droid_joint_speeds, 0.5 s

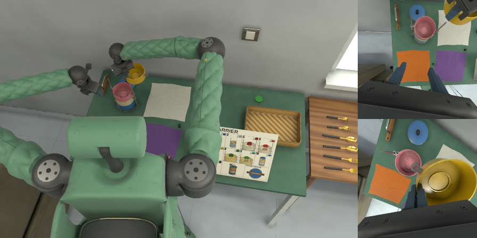R joints 95 11 -110 88 -85 70 43, 779 141 291, 0 0 -100, 54 -84 0, 3. L joints 96 64 -106 129 74 -69 45, 642 273 348, 23 -9 -97, -38 -93 0, 56. Torso joints 885. Base. Camera -306 -233 1672, 51 5 -86, 2 -100 -5

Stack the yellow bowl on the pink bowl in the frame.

[-0.10, -0.32, 0.01, -0.32, 0.03, -0.02, 0.05, 1.00, -0.01, -0.01, 0.00, 0.00, -0.01, 0.00, 0.01, 0.49, 0.004, 0.000, 0.000, 0.000]
